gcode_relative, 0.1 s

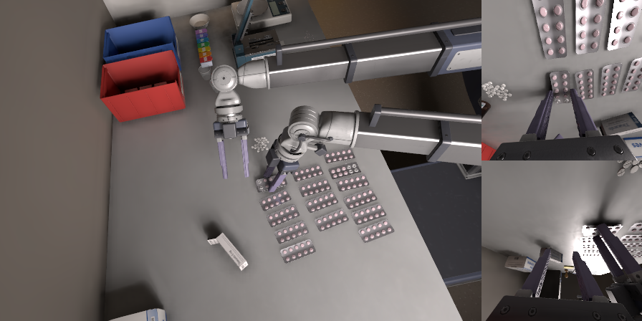R 810 -79 78, 10 71 -69, -99 14 0, 44. L 725 -64 21, 35 2 -94, -6 100 0, 34. Camera 782 308 790, 1 -51 -86, -98 17 -12

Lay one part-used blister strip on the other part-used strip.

T2 G91 G1 X0.0 Y0.0 Z0.0 A0.0 B0.0 C0.0 S45.4
